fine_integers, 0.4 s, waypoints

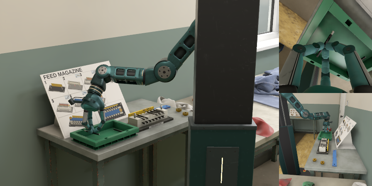R 97 503 56, -4 3 -100, 81 -59 -4, 3, tips 0 -12 151, 7 4 150, -8 5 150. Base. Camera -1674 256 707, 96 3 -27, 3 -100 0
9664,50340,5622,-27615,-14114,305,332,0,-1216,15067,744,430,14986,-790,456,14957,0,0,0

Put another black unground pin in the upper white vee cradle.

15124,45148,9983,-27926,-13629,345,0,0,-1040,14982,569,302,14839,-677,364,14830,-1,-1,0
